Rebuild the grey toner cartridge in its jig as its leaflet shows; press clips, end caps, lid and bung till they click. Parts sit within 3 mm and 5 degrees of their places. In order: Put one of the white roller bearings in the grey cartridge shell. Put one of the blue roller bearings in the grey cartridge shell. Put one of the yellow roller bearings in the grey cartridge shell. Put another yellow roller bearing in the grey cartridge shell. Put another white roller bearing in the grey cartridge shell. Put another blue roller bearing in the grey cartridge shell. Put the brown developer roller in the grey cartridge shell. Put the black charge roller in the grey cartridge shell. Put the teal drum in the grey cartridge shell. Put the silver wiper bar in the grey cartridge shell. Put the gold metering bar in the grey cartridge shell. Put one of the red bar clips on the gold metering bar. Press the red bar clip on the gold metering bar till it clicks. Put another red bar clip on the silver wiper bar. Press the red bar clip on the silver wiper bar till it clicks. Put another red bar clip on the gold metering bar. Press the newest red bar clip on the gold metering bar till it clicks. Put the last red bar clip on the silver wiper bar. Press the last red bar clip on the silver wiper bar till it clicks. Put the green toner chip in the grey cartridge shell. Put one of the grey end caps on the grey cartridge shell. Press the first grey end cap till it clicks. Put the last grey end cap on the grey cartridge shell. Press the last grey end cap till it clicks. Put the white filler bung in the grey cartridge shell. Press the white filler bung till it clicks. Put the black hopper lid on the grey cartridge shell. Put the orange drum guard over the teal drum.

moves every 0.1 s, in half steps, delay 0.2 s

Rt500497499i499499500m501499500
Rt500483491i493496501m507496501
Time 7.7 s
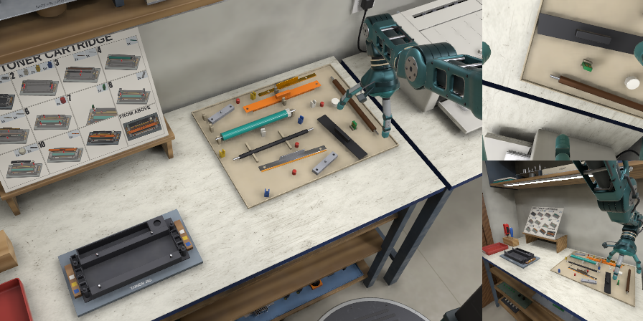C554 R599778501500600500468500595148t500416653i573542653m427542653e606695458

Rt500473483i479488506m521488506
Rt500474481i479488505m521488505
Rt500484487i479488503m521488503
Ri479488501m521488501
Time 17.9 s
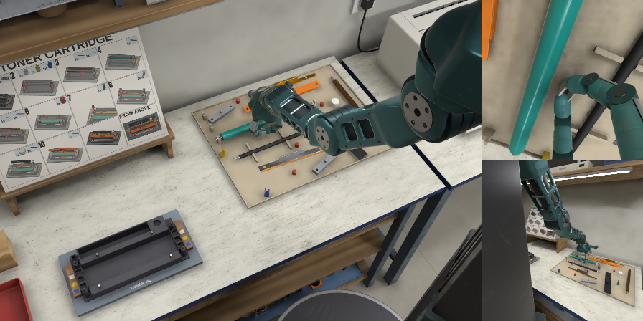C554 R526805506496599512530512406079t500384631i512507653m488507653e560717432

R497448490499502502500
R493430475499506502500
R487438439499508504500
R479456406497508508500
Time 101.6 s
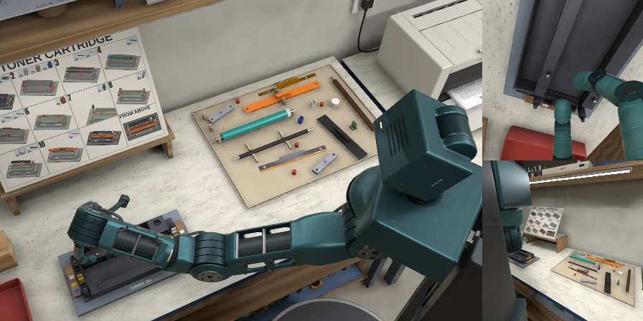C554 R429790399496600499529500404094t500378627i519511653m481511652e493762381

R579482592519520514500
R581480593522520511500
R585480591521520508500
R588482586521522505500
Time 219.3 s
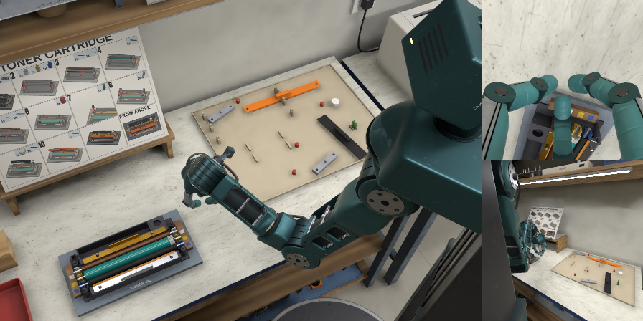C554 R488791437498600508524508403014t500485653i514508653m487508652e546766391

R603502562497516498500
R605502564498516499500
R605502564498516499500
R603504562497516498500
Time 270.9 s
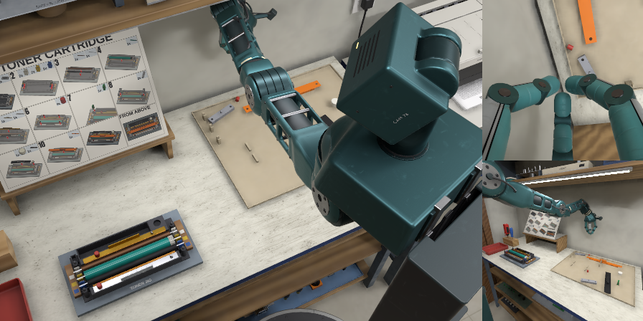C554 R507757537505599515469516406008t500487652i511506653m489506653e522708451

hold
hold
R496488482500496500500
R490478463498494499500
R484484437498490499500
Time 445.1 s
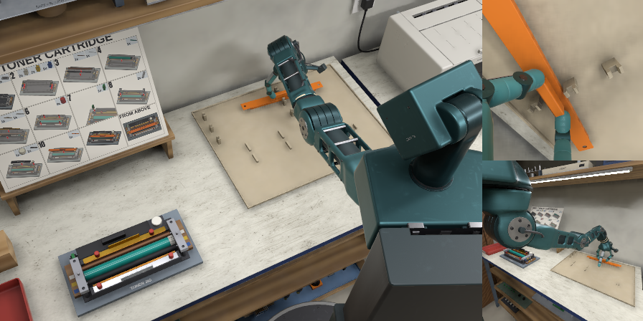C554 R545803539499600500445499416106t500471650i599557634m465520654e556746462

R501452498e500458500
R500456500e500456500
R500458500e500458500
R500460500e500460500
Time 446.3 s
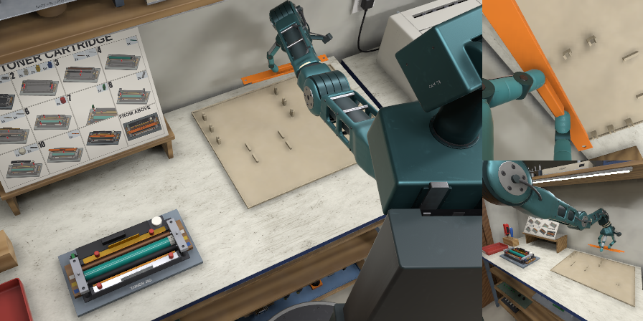C554 R545775539500600500445500416106t500471650i599557634m465520654e556719462

R500462500e500460500
R500460500e500460500
R500460500e500460500
R500466500e500460500
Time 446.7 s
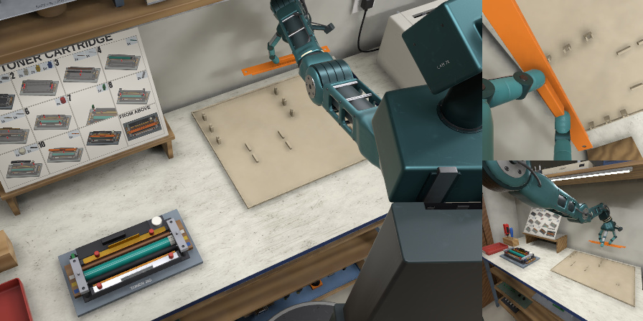C554 R544766539500600500445500416106t500471650i599557634m465520654e556711462

R501478498e500468500
hold
hold
hold
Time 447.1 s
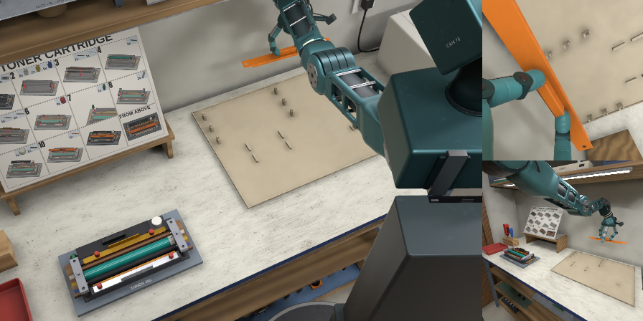C554 R544759539500600500445500416106t500471650i599557634m465520654e556702462

hold
hold
R497492483500510500500
R495492462500524500500
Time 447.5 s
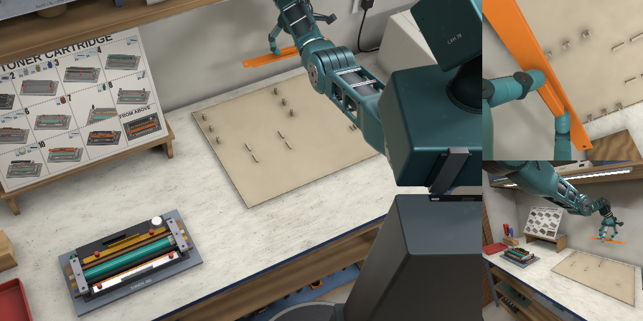C554 R545759539500600500445500416106t500471650i599557634m465520654e556702461

R490512429500540500500
R486534401500550500500
R485548385498554499500
R487548385500554500500
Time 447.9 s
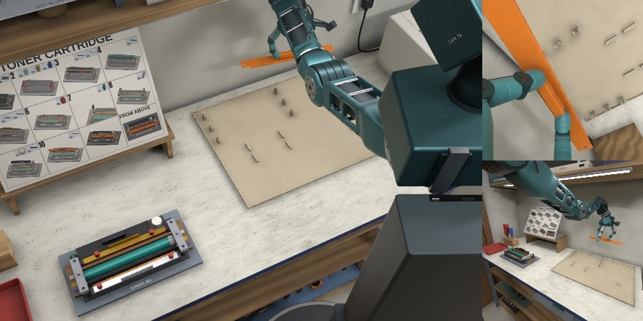C554 R544758534500600500436500423106t500471650i599557634m465520654e555711457

R486546396508552503500
R482544413518548506500
R473536436529540514500
R462526453539534521500
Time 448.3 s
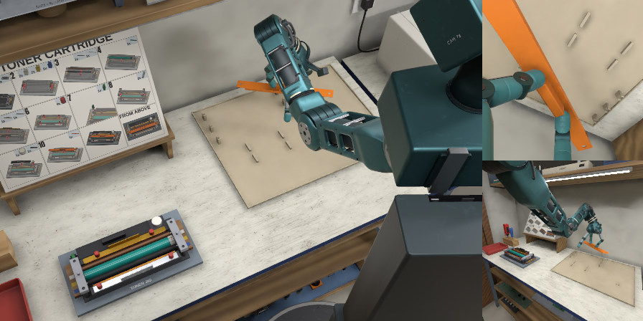C554 R540769508499600504409501458106t500471650i599557634m465520654e553730441

R451514462540530529500
R443506466535528537500
R436502469527528544500
R430500471519528548500
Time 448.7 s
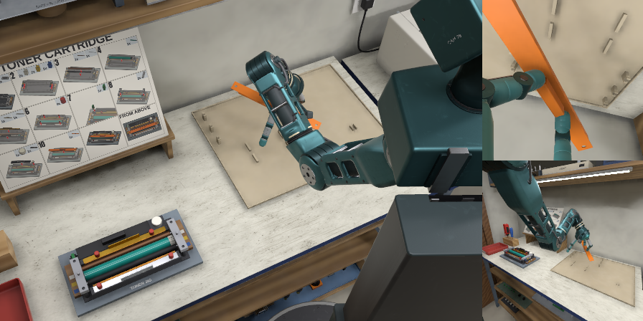C554 R531775497489594532402495483106t500471650i599557634m465520654e555742425

R428496470510528551500
R426494469503528554500
R429494466496530554500
R433494463490530552500
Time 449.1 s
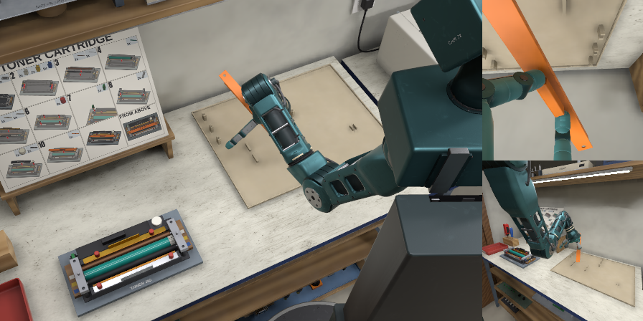C554 R516774492468580551407463501106t500471650i599557634m465520654e557747416

R436494459482530549500
R440494457478528548500
R445496453473530544500
R449496448467530543500
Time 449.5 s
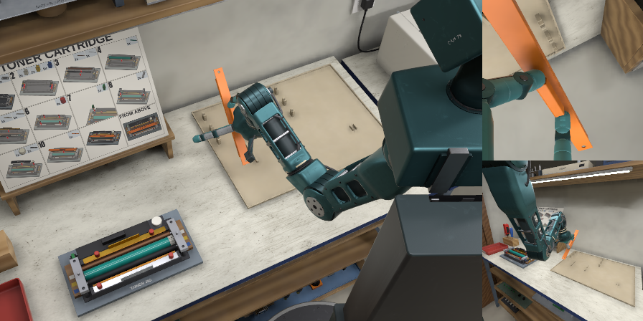C554 R500773484453568556430432523106t500471650i599557634m465520654e557749412

R452496443461530536500
R456498441459530532500
R460498436454528529500
R464500430451528524500
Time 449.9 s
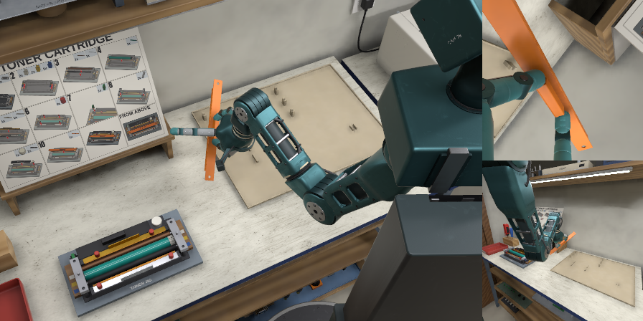C554 R489772473445564554462424552106t500471650i599557634m465520654e556749410

R469498423450528518500
R473498418447526511500
R477498412446524506500
R478496408446524500500
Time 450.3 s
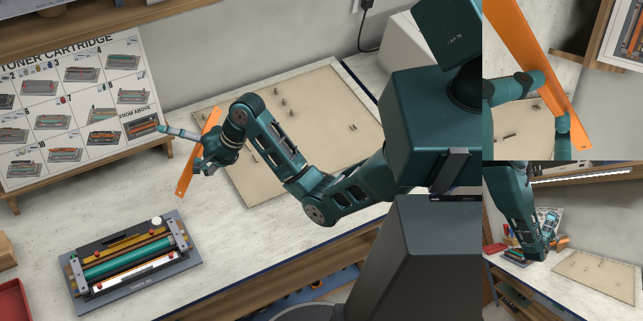C554 R480772458444570543490442581106t500471650i599557634m465520654e556749408

R480496402444522492500
R481494397446520483500
R476494396451520472500
R468492400461522462500
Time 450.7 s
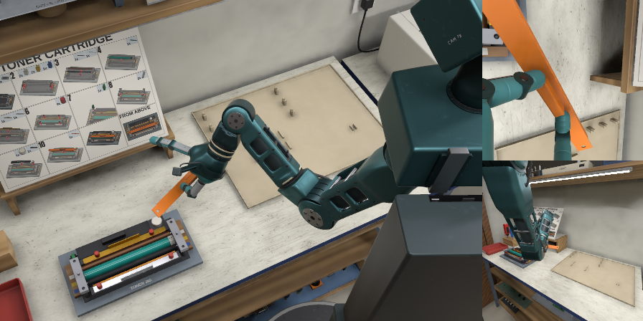C554 R476771440448581526505473596106t500471650i599557634m465520654e553749407

R457492412474522454500
R446492424485520449500
R436490439493520455500
R425492453497524466500
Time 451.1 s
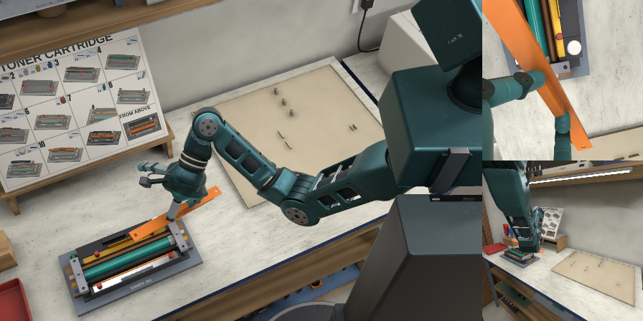C554 R469770416474597502521503598106t500471650i599557634m465520654e541743406

R410502464500530483500
R401514473501534496500
R421524487500532503500
R451528499500524503500
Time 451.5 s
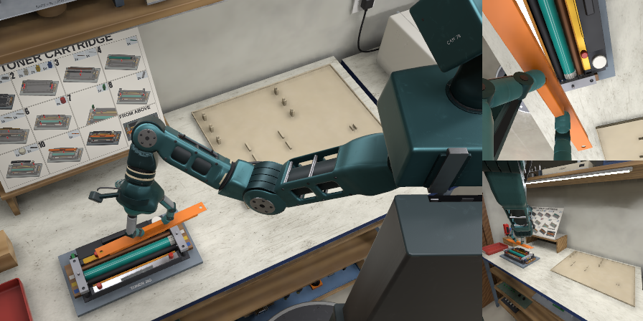C554 R453770405501600500539500592106t500471650i599557634m465520654e521729404

R479520505502512504500
R494506505
hold
hold
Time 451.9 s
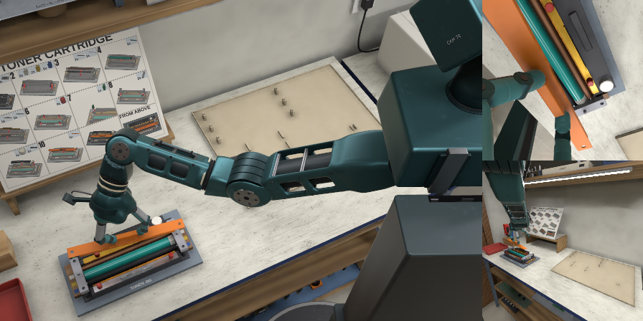C554 R441774404501600500554499584106t500471650i599557634m465520654e514721403

R500500500499500502500
hold
R500504503
R500518503e500516500
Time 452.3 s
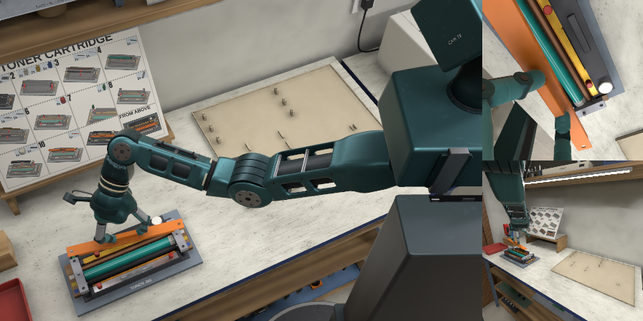C554 R441775404500600500554500584106t500471650i599557634m465520654e514722403

R500534500e500534500
R501546498e498544499
R500548500e500542500
R500546500e500540500
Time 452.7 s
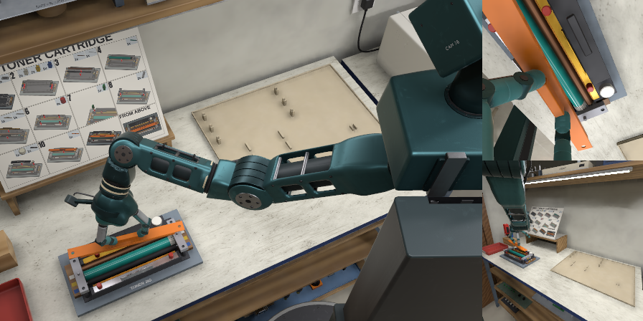C554 R441779404500600500555500584106t500471650i599557634m465520654e514725403

R500532500e498538499
R500514500e498528499
R500502500
hold
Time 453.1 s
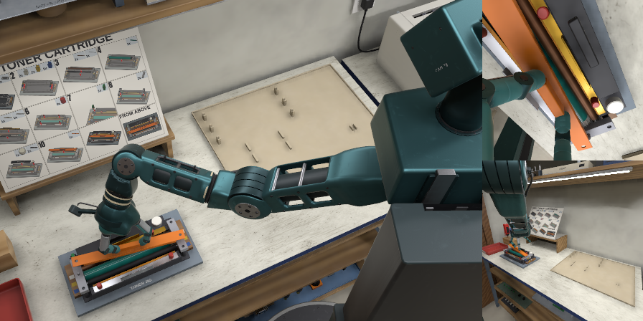C554 R441788404500600500554500584106t500471650i599557634m465520654e514734403

hold
hold
R498502499502496497500
R498504496504492495500
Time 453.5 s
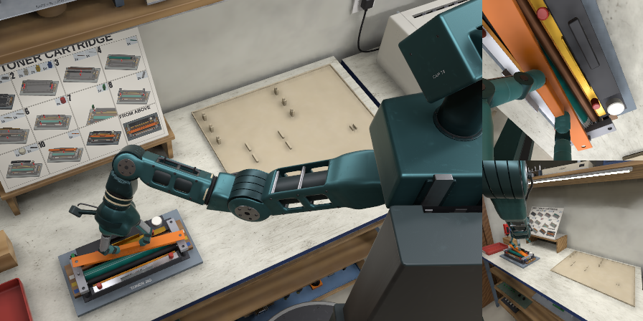C554 R441788404500600500555500584106t500471650i599557634m465520654e514736403

R495506494504488495500
R493508493503486492500
R493504493503488492500
R496504495504492495500
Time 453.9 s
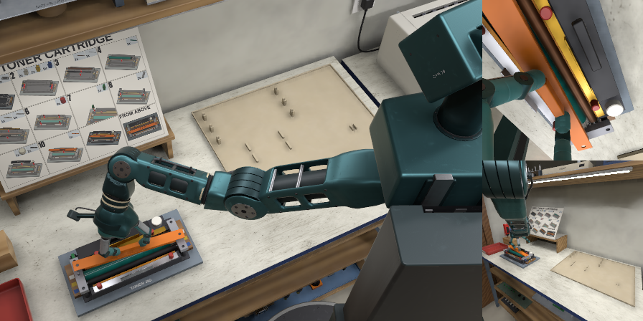C554 R440789403502600502550497587106t500471650i599557634m465520654e512732402

R500502497501496498500
R500500500500498500500
hold
hold
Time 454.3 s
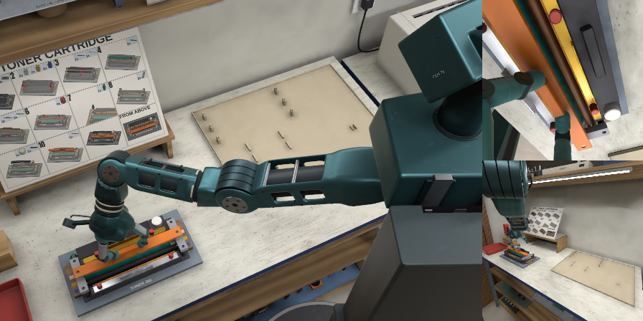C554 R439790402506600504544493590106t500471650i599557634m465520654e508726402

R500502500498500499500
R500506500496500499500
R499508502
R499510502
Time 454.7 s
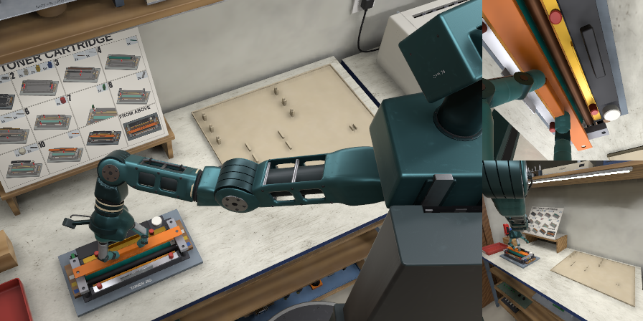C554 R439791402507600504544494590106t500471650i599557634m465520654e507725402

R500508500
R500508500
hold
hold
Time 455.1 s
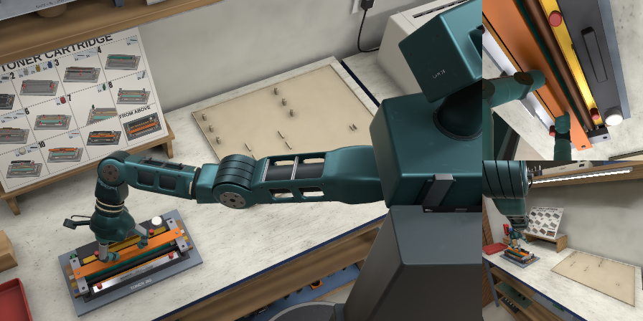C554 R439792403507600502544495590106t500471650i599557634m465520654e507723403

hold
Rt500491501m501499498
Rt500485500m496502496
Rt500479499m493504496
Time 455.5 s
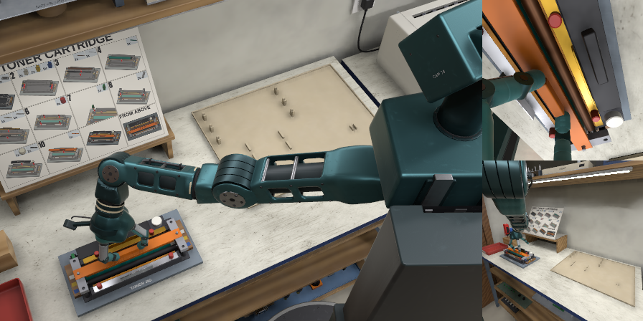C554 R439793403506600502544495590106t500471650i599557634m465520654e506723403

Rt500481499m494504496
Rt500498500m498501500
Rt500507502m503498502
Rm504498503
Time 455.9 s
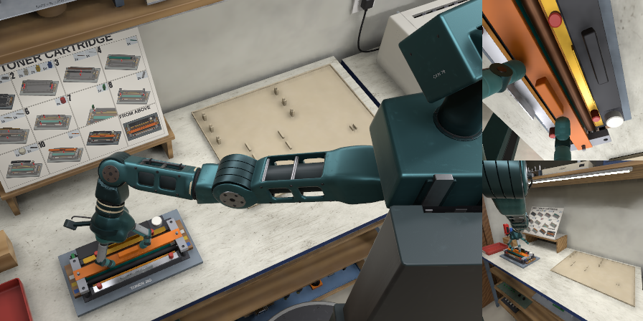C554 R439793403506600502544495590125t500449650i599557634m459524649e507723403

Rt500508502
Rt500509501m502499501
hold
hold
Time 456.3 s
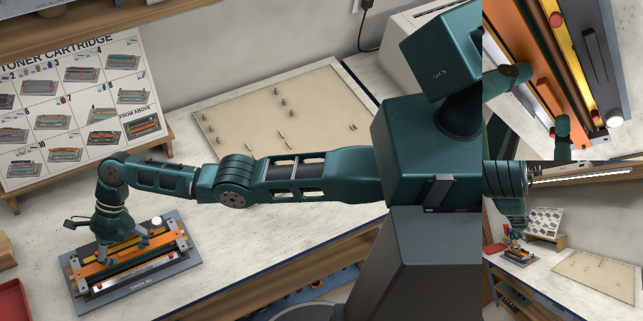C554 R439793402506600502544495590116t500459652i599557634m462522652e506723403

hold
R502490501
R502474501m501499500
R499444502500502500500
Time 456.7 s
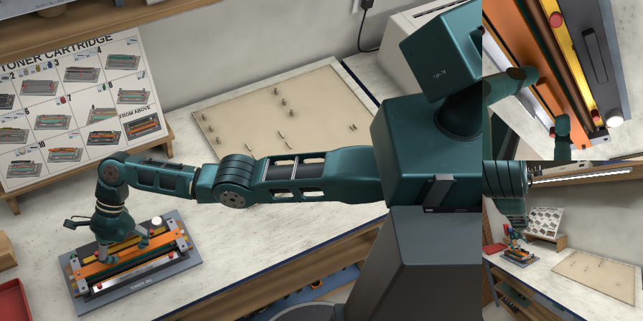C554 R439793402506600502544495590112t500464652i599557634m463522652e507723403

R502418504499504502500
R515400513499510504500
R532398528499514504500
R555418550498520506500
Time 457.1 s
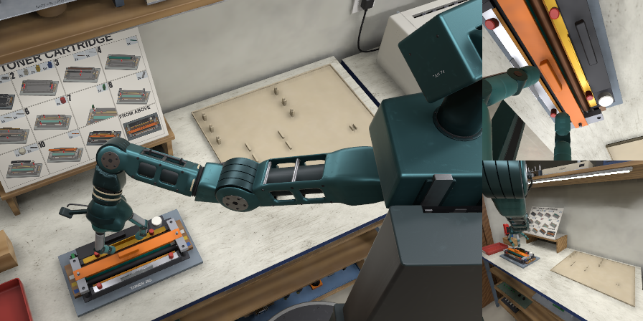C554 R439782403506600502545496589111t500465652i599557634m463521652e508726403

R574446568496526509500
R580472580496530512500
R575486581496532512500
R557500564497526508500
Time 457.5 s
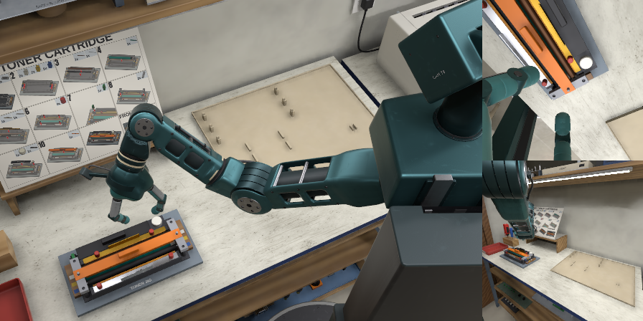C554 R452764414498600500560501580111t500465652i599557634m463521652e516736408

R537506541499516504500
R515506521
R503502507500502500500
hold
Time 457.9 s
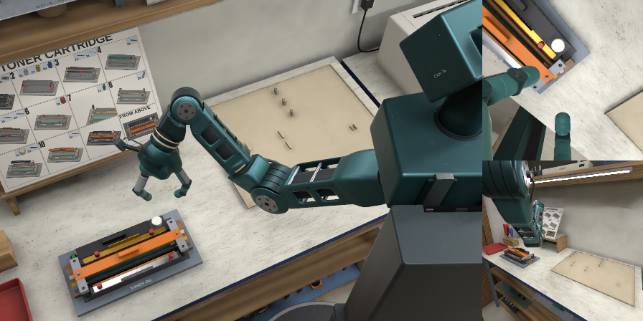C554 R463763426491600500571507570111t500465652i599557634m463521652e527745413

R500500500
hold
hold
hold
hold
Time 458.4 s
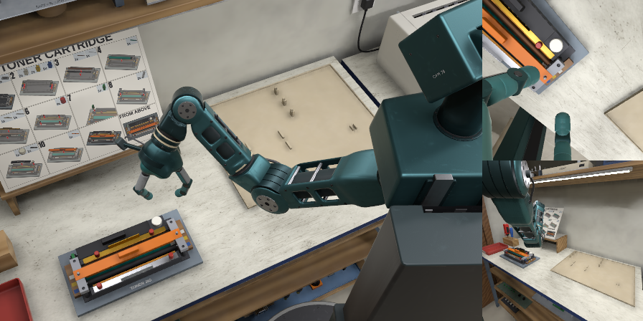C554 R463764426491600499572507570111t500465652i599557634m463521652e528745414

hold
hold
hold
hold
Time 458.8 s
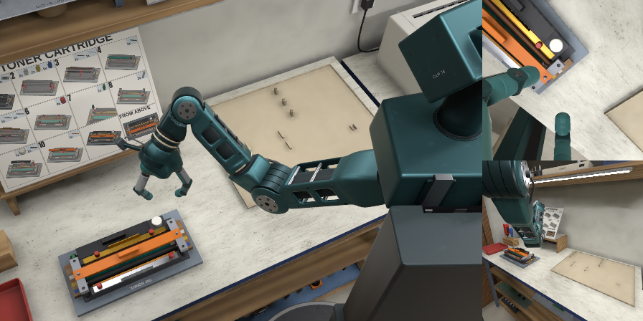C554 R463764426492600499572506570111t500465652i599557634m463521652e528745414

hold
hold
hold
hold
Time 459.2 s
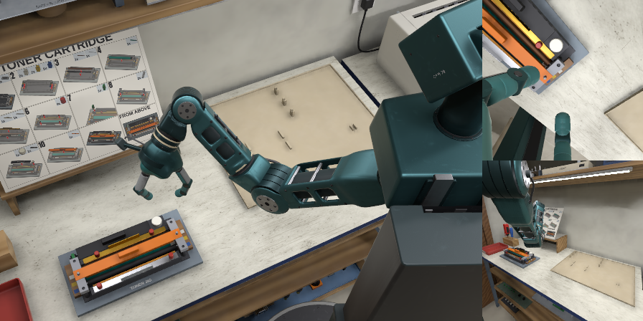C554 R463764426492600499572506570111t500465652i599557634m463521652e528745414

done
